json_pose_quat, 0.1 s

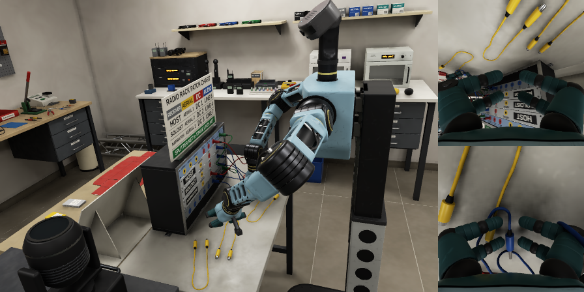R 353 -120 802, -1 3 -100, 94 34 0, 20, tips 19 -18 109, 19 18 109, -19 18 109, -19 -18 109. L 366 246 924, 43 -48 -77, 74 67 0, 21, tips 19 18 109, 19 -19 109, -19 -19 109, -19 19 109. Base. Camera -21 1137 1607, 36 -85 -38, -93 -36 -8
{"right": {"position": [0.353, -0.120, 0.802], "rotation": [0.011, -0.574, -0.819, -0.010], "gripper": 0.020, "thumb": [0.019, -0.018, 0.109], "index": [0.019, 0.018, 0.109], "middle": [-0.019, 0.018, 0.109], "ring": [-0.019, -0.018, 0.109]}, "left": {"position": [0.366, 0.246, 0.924], "rotation": [0.312, 0.378, 0.860, -0.139], "gripper": 0.021, "thumb": [0.019, 0.018, 0.109], "index": [0.019, -0.019, 0.109], "middle": [-0.019, -0.019, 0.109], "ring": [-0.019, 0.019, 0.109]}, "base": [0.000, 0.000, 0.000]}

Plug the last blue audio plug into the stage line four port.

{"right": {"position": [0.352, -0.120, 0.794], "rotation": [0.010, -0.574, -0.819, -0.012], "index": [0.019, 0.018, 0.108]}, "left": {"gripper": 0.020, "middle": [-0.019, -0.018, 0.109]}}
